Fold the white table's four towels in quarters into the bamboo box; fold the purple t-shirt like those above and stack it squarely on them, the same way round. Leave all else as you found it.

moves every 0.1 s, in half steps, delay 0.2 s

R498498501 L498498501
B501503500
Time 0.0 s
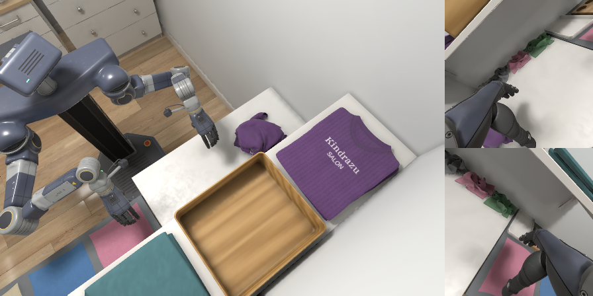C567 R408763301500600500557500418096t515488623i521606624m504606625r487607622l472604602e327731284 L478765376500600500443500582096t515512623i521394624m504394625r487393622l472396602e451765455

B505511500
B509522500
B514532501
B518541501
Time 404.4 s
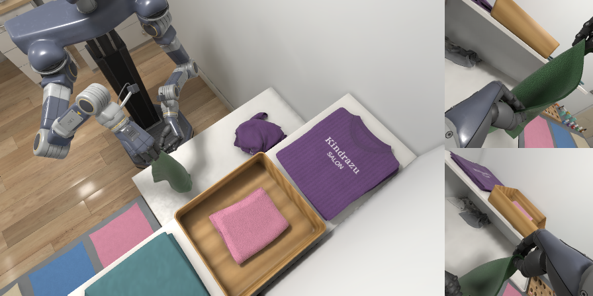C567 R445699332515598487575480437000t514543622i522556625m504556625r487551622l473553609e358704343 L443747353447533422417496555000t515465625i520450625m505450626r487453622l473451609e460774472

R496500493497500497500 L541476510508506477500
R498500493 L541476508510506478500
R498502491499500498500 L542474506510506478500e564456489
R498504491499500498500 L540474506510508478500e562454491
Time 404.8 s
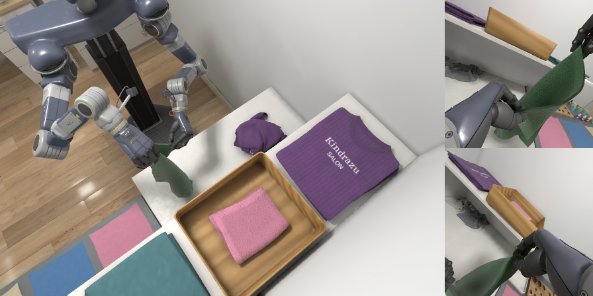C567 R444700329517597485575478437000t514543622i522556625m504556625r487551622l473553609e356706343 L454742356450549429421507561000t515465625i520450625m505450626r487453622l473451609e475766470

R496504491497500497500 L538474505510508478500e556454489
R497502489 L538472503508506477500e552452488
R497502489499500498500 L539470499508506477500
R498502489499500498500 L539470499510506478500
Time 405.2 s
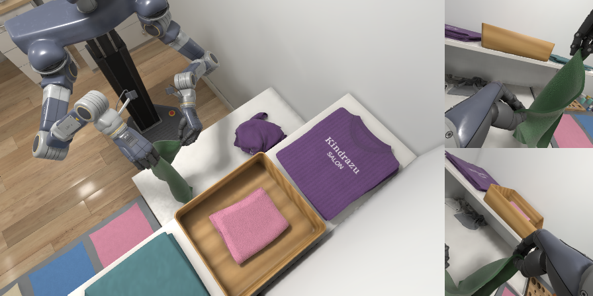C567 R444701327518597484574476438000t514543622i522556625m504556625r487551622l473553609e355707343 L462738357455561435425514565000t515465625i520450625m505450626r487453622l473451609e485758468

R498504489499500498500 L537468499508506477500
R498506489499500498500 L535468498508506477500
R498504489497500497500 L533468498510506478500
R498504489 L532468495510506478500
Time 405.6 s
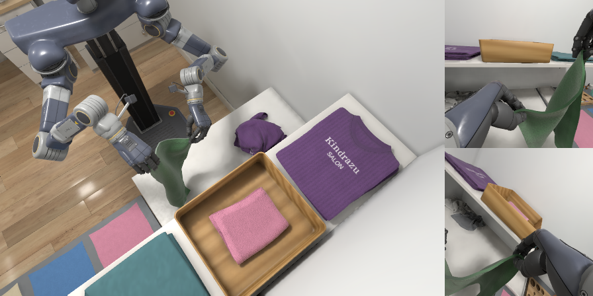C567 R444702323520596483574474438000t514543622i522557625m504556625r487551622l473553609e354709343 L473731357465574442433523570000t515465625i520450625m505450626r487453622l473451609e496744465

R498504491 L530468495508508477500
R498504491499500498500 L530468495508508477500e523446491
R500504492497500497500 L528468495508506477500
R500506492 L526470494508506477500
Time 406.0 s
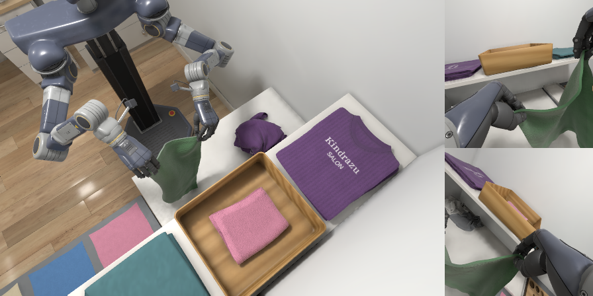C567 R445703321521596482573472438000t514543622i522557625m504556625r487551622l473553609e353711343 L481725356475583450441529576000t515465625i520450625m505450626r487453622l473451609e502733463

R498506493499500498500 L524470494510506478500
R498506493 L524470494510506478500
R499504494499500498500 L524470494507506479500
R499506494497500497500 L522470493507506479500
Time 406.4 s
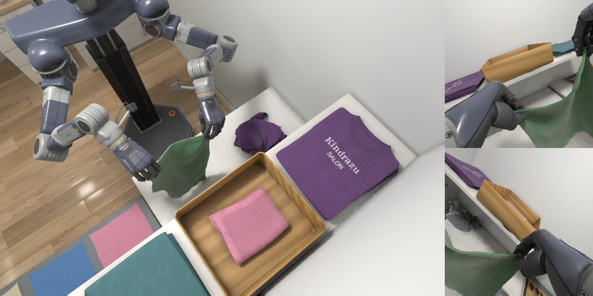C567 R445704319523595480573470439000t514543622i522557626m504556625r487551622l473553609e352712343 L487719355486589456449532580000t515465625i520450625m505450626r487453622l473451609e505725461

R501506494 L520470493510506478500
R501506496499500498500 L519470490510506478500
R499504496499500498500 L516474492507506479500e501458486
R499504496499500498500 L514478493506506483500
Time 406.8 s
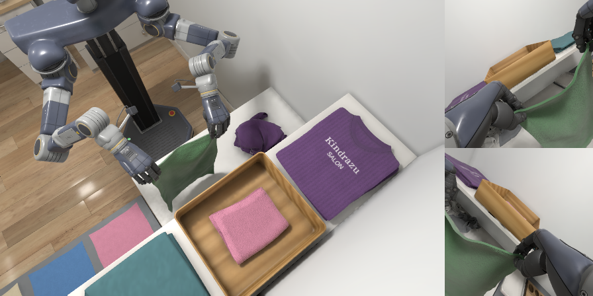C567 R445706317524595479573468439000t514543622i522557626m504556625r487551622l473553609e351714343 L492713353499593463459534585000t516465625i520450625m505450626r487453622l473451609e506715458

L509482496503504486500
R498502501 L504488499502502492500
R498500501498500500500
L500498502
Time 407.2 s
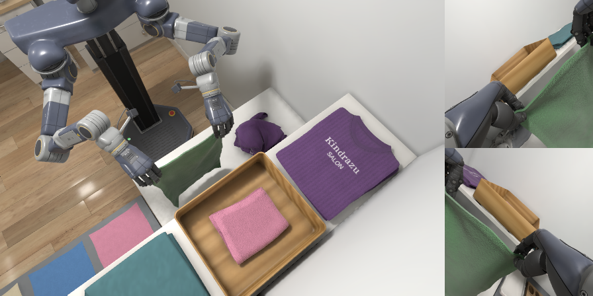C567 R446707316526594478572466439000t514543622i522557626m504556625r487551622l473553609e351716344 L496708351511594468467534588000t516464625i520450625m505450626r487453622l473451609e506707455

hold
hold
hold
hold
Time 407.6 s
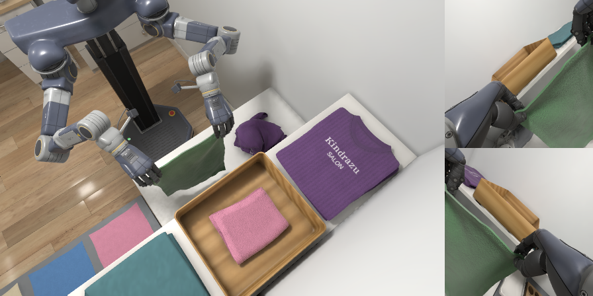C567 R446707315526594477572466440000t514543622i522557626m504556625r487551622l473553609e351716344 L497708351511594468468534588000t516464625i520450625m505450626r487453622l473451609e506707455

hold
hold
hold
hold
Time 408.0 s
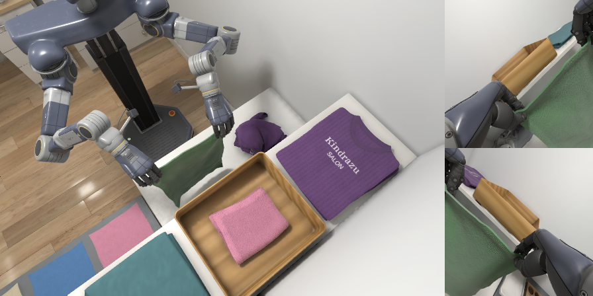C567 R446707315526594477572466440000t514543622i522557626m504556625r487551622l473553609e351716344 L497708351511594468468534588000t516464625i520450625m505450626r487453622l473451609e506707455

hold
hold
hold
hold
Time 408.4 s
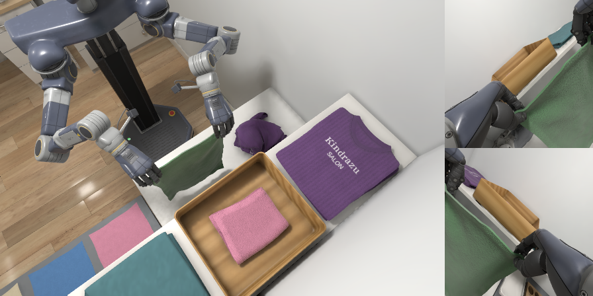C567 R446707315526594477572466440000t514543622i522557626m504556625r487551622l473553609e351716344 L497708351511594468468534588000t516464625i520450625m505450626r487453622l473451609e506707455

hold
R498504501 L498504501
R498512501502500500500e494504501 L498512501
R498524501 L498524501502500499500
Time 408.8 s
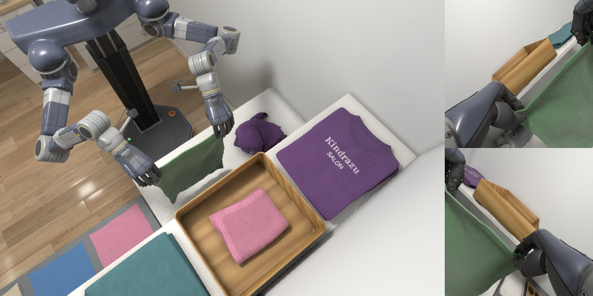C567 R446707315526594477572466440000t514543622i522557626m504556625r487551622l473553609e351716344 L497708351511594468468534588000t516464625i520450625m505450626r487453622l473451609e506707455

R497534503501500502500 L497534503504500499500
R497542505503500503500 L495542505504500501500
R496546507503500503500 L494544507504500501500
R493544513503498503500 L493542511504502501500e501520513
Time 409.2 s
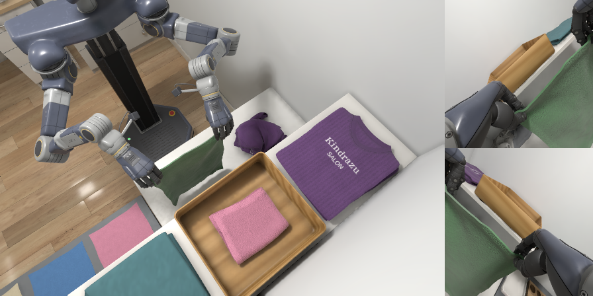C567 R445714316525595479572468439000t514543622i522557626m504556625r487551622l473553609e349720344 L496714351512595470468532589000t516464625i520450625m505450626r487453622l473451609e506712456

R490540516505498505500 L490542516506502501500
R485538521505498505500 L487538521506502501500
R481536526503498505500 L481536526506502501500
R478534530503498505500e480520507 L478534532505502503500
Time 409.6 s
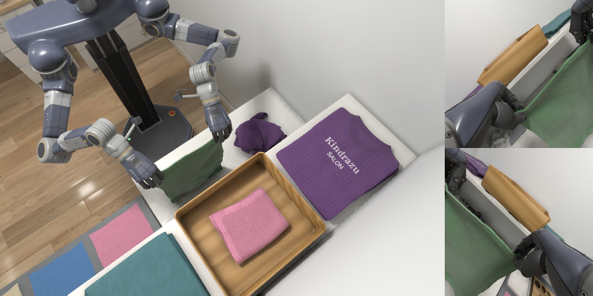C567 R444724318522596482574472439000t514543622i522557626m504556625r487551622l473553609e347726346 L495724354510596473468529590000t516464625i520450625m505450626r487453622l473451609e506716459

R475534535505498505500e478516507 L477534536505502503500
R474534539505498505500 L474534537506502501500
R474532539503498505500 L474532539506502501500
R474532539503496505500 L473532541506502501500e500516525
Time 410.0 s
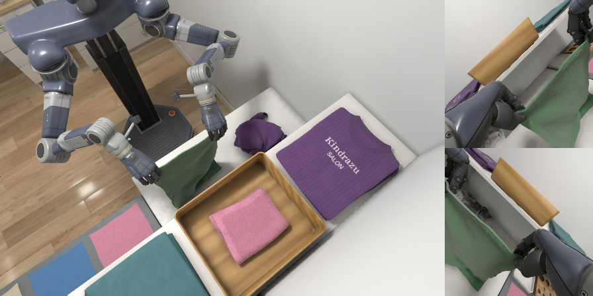C567 R439732325519597485576476439000t515543622i522557625m504556625r487551622l473553609e342731348 L490732360508597477469524592000t516465625i520450625m505451626r487453622l473451609e506722464

R474532539505498505500 L474532539506502501500e500512525
R474532539505498505500 L474532537508504502500
R475534535505498505500 L475534535508504502500
R477536534505498505500 L477536534506502501500
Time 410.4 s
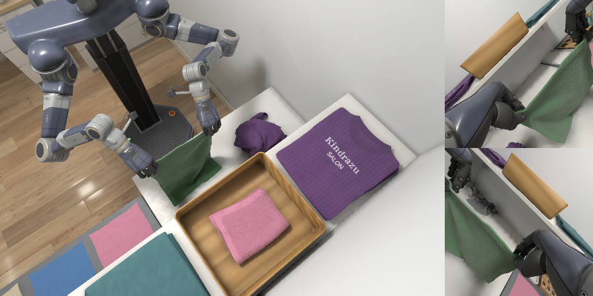C567 R434739332516598488578480440000t515543622i522557625m504556625r487551622l473553609e338735350 L485739368507598480470521593000t516465625i520450625m505451626r487453622l473451609e506724468

R480536532505496505500 L478536532506502501500
R480534530505496505500 L480536532508504502500
R478534530504496507500 L480534530508504502500
R478536532504496507500e482516514 L478536530508502502500e496510516
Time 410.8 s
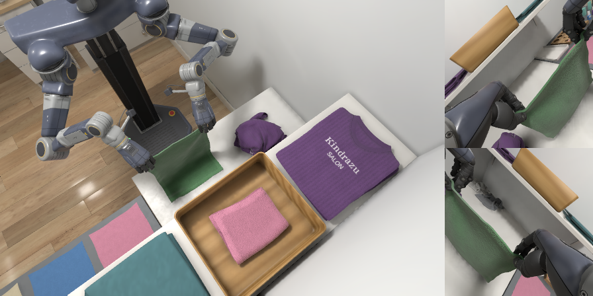C567 R428748341512599492580486441000t515543622i522556625m504556625r487551622l473553609e334742355 L479748376505599486472515595000t516465625i520450625m505451626r487453622l473451609e504730474

R478536530504498507500e482516514 L478536530508502502500
R480536530505498505500e483520519 L480536530508504502500
R480536530505496505500 L480536530508504502500
R480536530504496507500 L480536530508502502500
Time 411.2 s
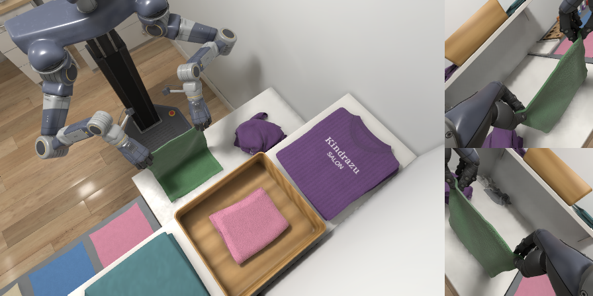C567 R423756347507600495582492443000t515543622i522556625m504556625r487551622l473553609e330747359 L474756383503600491474509596000t516465625i520450625m505451626r487453622l473451609e503734478

R480536530504498507500 L478536530508502502500
R481534526503498505500 L481534526508504502500
R484528523503496505500 L484528523506504501500
R488518516 L490520516504502501500
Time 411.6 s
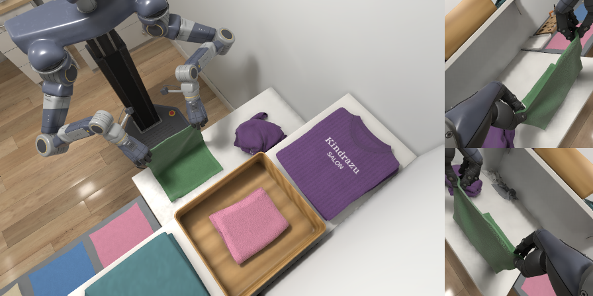C567 R419764354502600499583497444000t515543622i522556625m504556625r487551622l473553609e326751365 L470765389501600497476503597000t516465625i520450625m505451626r487453622l473451609e501738482

R493512511501500502500 L493512511
L497504505502500500500
R497500503
hold
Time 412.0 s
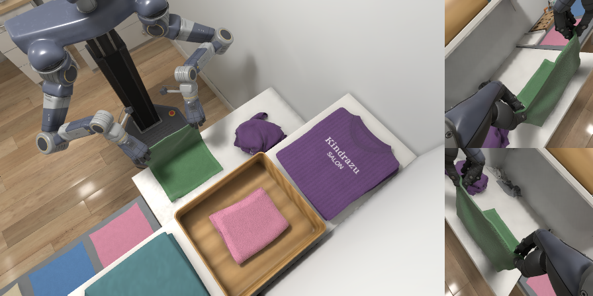C567 R417768357500600500584500445000t515543622i522556625m504556625r487551622l473553609e325753367 L468769392500600499477501597000t516465625i520450625m505451626r487453622l473451609e500739483

hold
hold
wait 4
R503502497502500500500 L502502499
R506506491501500502500 L506506491502498499500
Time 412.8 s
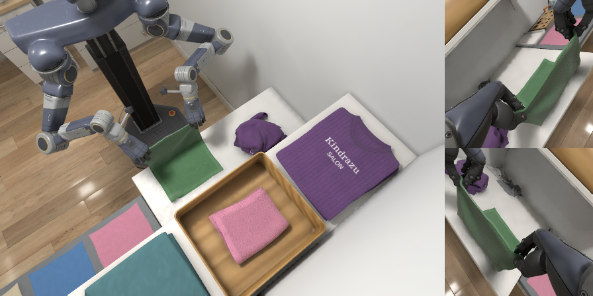C567 R417768357500600500584500445000t515543622i522556625m504556625r487551622l473553609e325753367 L468769392500600500477500597000t516465625i520450625m505451626r487453622l473451609e500739483

R513512482503502505500 L511512482506498499500
R517518471504504507500 L517516473510498502500
R523524464506504508500e524486477 L523522466510496502500e507488465
R526528463506504508500e527484476 L526526463510494502500
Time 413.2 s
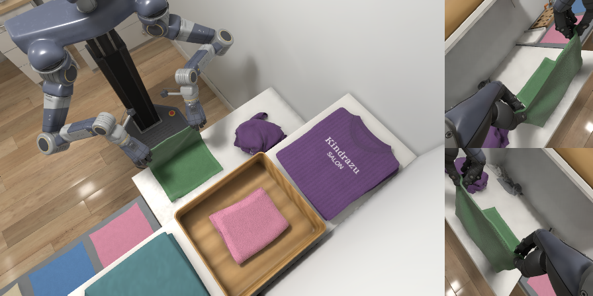C567 R418770355498600502583503445000t515543622i522556625m504556625r487551622l473553609e327752365 L469770390500600502477498597000t516465625i520450625m505451626r487453622l473451609e501739481

R524528463506504510500 L526528463512496503500
R524528463506504510500 L524530463512496503500
R523532464506506510500 L523530464510496502500
R523534466506506508500 L523532464510494502500
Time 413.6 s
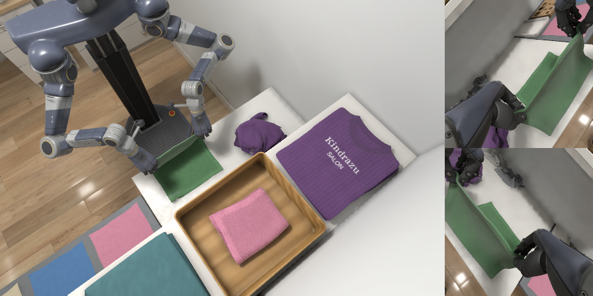C567 R425777345490599508581513442000t515543622i522556625m504556625r487551622l473553609e335749359 L476777381497599512473487596000t516465625i520450625m505451626r487453622l473451609e501737470

R523534466506504508500 L523534466512494503500
R523534466506504508500 L523534466510496502500t502475490
R522536468506504508500 L523536466510496502500e493492461
R522538468506504508500 L522538468510496502500
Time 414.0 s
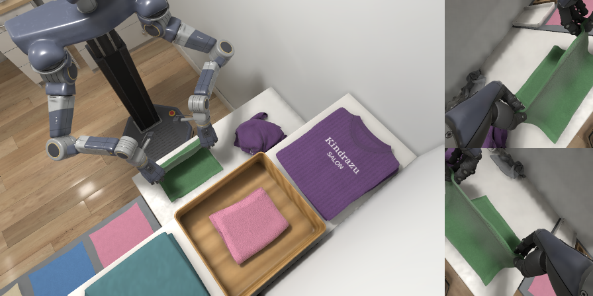C567 R430785338483598514577522440000t515543622i522556625m504556625r487551622l473553609e343747357 L481785373494598521470478593000t516465625i520450625m505451625r487453622l473451609e500737461

R520538468506504508500 L522538470510496502500
R520540470506506508500 L519540472510494502500
R519540472506506508500 L519540472510494502500
R517542473506506508500 L519542474510494502500
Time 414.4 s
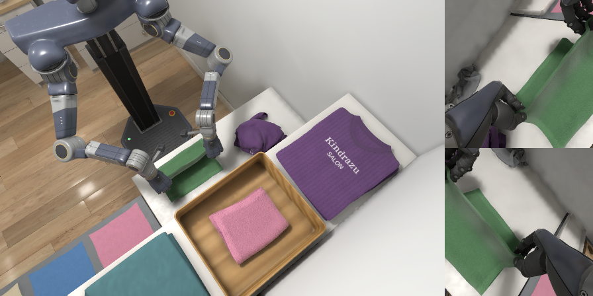C567 R435794331477595520574530439000t514543622i522556625m504556625r487551622l473553609e352745355 L486793366490595528468470590000t516465625i520450625m505451625r487453622l473451609e497736451

R516542475504506507500e546486497 L519542474509494504500
R516542475504506507500e547486501 L516544475507494504500
R513540479505506505500e549490504 L515540481506494501500
R510536484505506505500e541490508 L512534486506494501500
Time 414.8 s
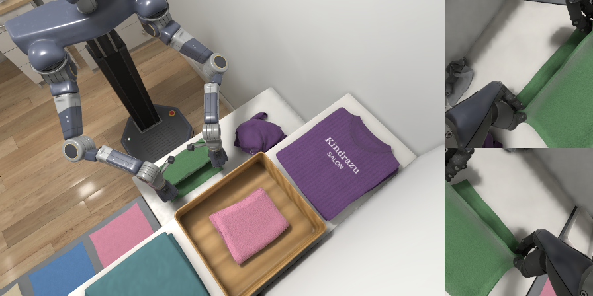C567 R439802325473593525569537438000t514543622i522556625m504556625r487551622l473553609e360743355 L490802360486593535465463586000t515465625i520450625m505451625r487453622l473451609e493736444

R507524489501506502500 L506524491504494501500
R503514495500504502500 L503514495
hold
R498500501500500500500 L500498502500500500500
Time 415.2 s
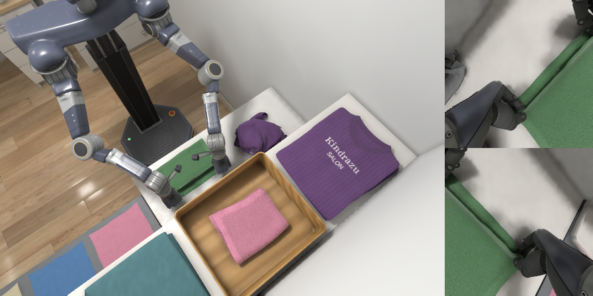C567 R442810321470591530564542436000t514543622i522556625m504556625r487551622l473553609e370741356 L493810356483591538462458582000t515465625i520450625m505451625r487453622l473451609e488737436

L500498502
hold
hold
Rt502511496i499491497m500497499r500501500l500502500 L500498502t501480493i500509497m500503498r500498500l500497500
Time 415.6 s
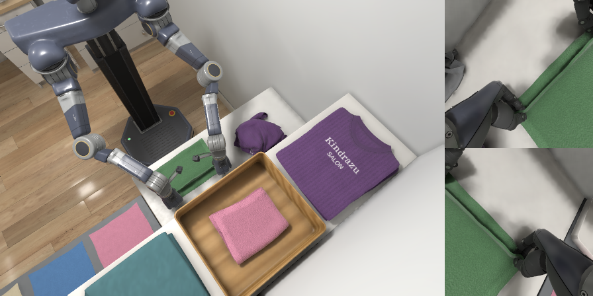C567 R442811321470591530564542436000t514543623i522556625m504556625r487551622l473553609e370741356 L493811356482591538462458582000t515465625i520450625m505451625r487453622l473451609e487737435

Rt501502500i499496499m500499500r500504500l500504500 Lt500490497i501498500m499497499r500493500l499494500
Rt501496502i499500500m500501501r500506500l500505500 L500498502t500497499i501494500m499493500r500493499l499492500
Rt501495502l500504500 Lt499498499i500493500m500493500r500492500
Rt501495501 Li500493499m500495500l500495500
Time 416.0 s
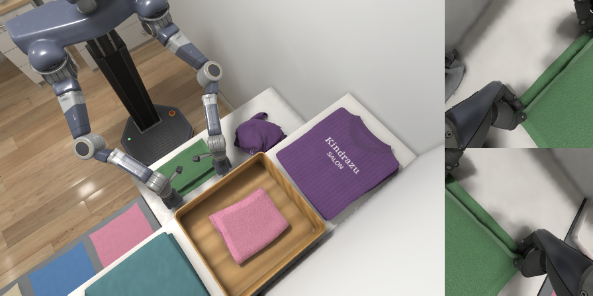C567 R442811321470591530564542436001t514541624i521556626m504556625r487555622l473556609e370741356 L493811356482591538462458582002t515464625i521447626m504447625r487448622l472446609e487737435

R500498502t500494501i500503500m500502500r500503500l500504500 Lt499502500i500493498m500496500r500495500l501495500
Rt500497500l500503500 Lt500502500i500497499m500498500
R500498500i500502500 L500498502i500500501
hold
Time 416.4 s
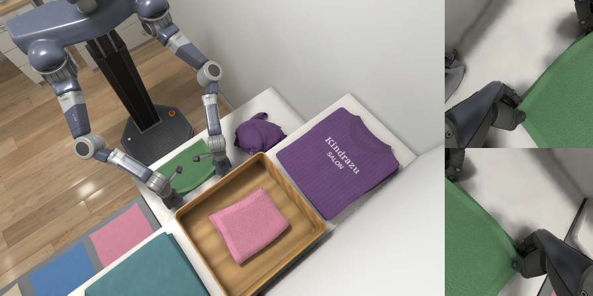C567 R442811321470591530564543436008t515535625i521558625m504558625r487558622l473560609e370741356 L493811356482591538462458582008t515464624i521440624m504442625r487442621l472440609e487737435

Rt500498500i500502500m500503500r500502500l500502500 Lt500503500i500499500m500498500r500498500l500497500
L498498500
R500498502m500502500r500502500 Ll500498500
L500498502
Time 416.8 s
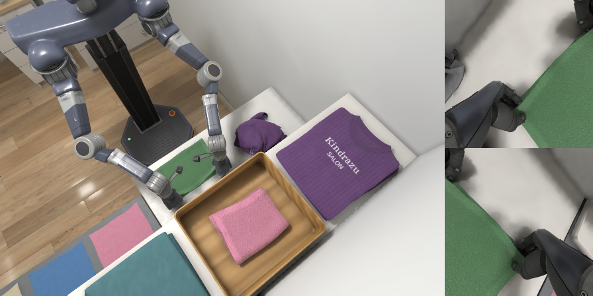C567 R442811321470591530564542436012t515533625i521560625m504560625r487561622l473563609e370741356 L493811356482591538462458582012t515467624i521440625m504440625r487439621l473437609e487736435

Rt500498500i500503500m500502500r500503500l500503500 Lt500502500i500498500m500497500r500497500l500498500
L500498502
R498498500 Lm500498500
hold
Rt500497500i500503500m500503500r500502500l500502500 Lt501503500i500497500m500498500r500498500l500498500
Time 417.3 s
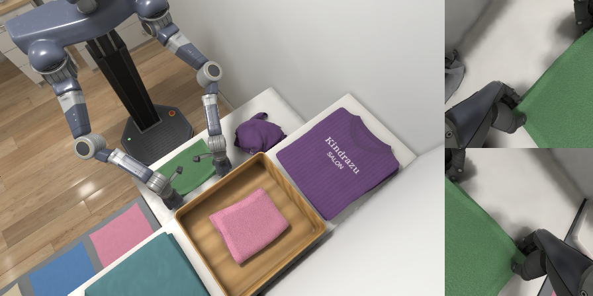C567 R442811321470591530564542436016t515531625i521562625m504562625r487563622l473565610e370741356 L493811356482591538462458582016t514469624i521438625m504437625r487437621l473435609e487736435

R500498502 L500498500
R500498500t500497500i500503500m500503500r500503500l500502500 Lt500505500i500496500m500496500r500496500l500496500
Rt500497499i500504500m500504500r500503500l500503500 L500498500l500496500
R500498500i500505500r500503500l500503500 L500498500t500504500i500496500m500496500r500496500l500495500
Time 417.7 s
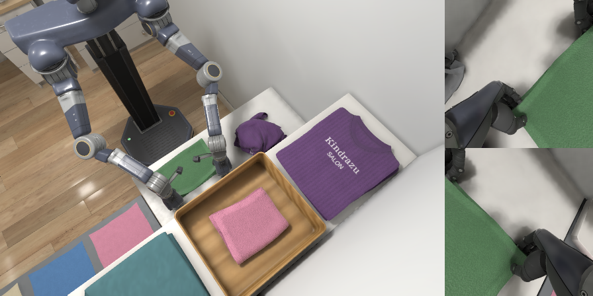C567 R442811320470591530564542436021t515529625i521564625m504564625r487565622l473567610e371740356 L493811356482591538462458582021t515471624i521435625m504435625r487435621l473433609e487736435

R500498500t500495500i500505500m500506500r500504500l500505500 L500498500t500504500i500496500m500496500r500496500l500496500
R500498500i500505500m500505500r500504500 L500498500t500504500i500496500m500496500r500496500l500496500
R500496498t500494500i500507500m500508500r500505500l500505500 L500498500t500505500i500496500m500496500r500496500l500496500
R500496498m500507500r500504500 L500496498i500496500m500496500r500496500l500496500
